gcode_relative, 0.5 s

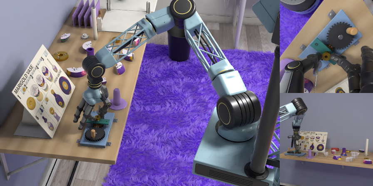R 701 0 85, 0 0 -100, 58 81 0, 21, tips 0 -24 175, 30 104 173, 0 21 177, -30 100 175. Base. Camera -52 1368 1388, 29 -74 -60, -93 -36 0

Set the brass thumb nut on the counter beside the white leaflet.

G91 G1 X17.4 Y20.1 Z34.6 A-0.2 B0.4 C0.5 S6.3
